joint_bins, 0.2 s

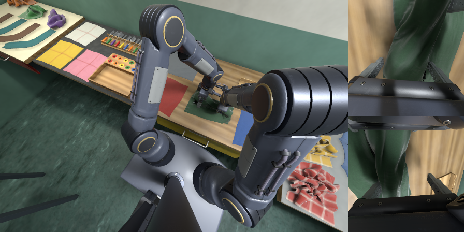R joints -59 47 -40 116 -6 9 -59, 468 -40 861, 46 2 -89, 89 5 46, 105. L joints -19 44 -1 101 -26 45 -48, 453 75 833, -1 1 -100, -100 -6 1, 110. Torso joints 473. Base. Head 30 66. Camera 23 30 1463, 35 20 -91, 50 -87 0

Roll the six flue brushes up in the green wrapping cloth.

152 125 149 109 128 159 118 243 128 128 128 128 128 128 128 255 128 128 128 128 128 128
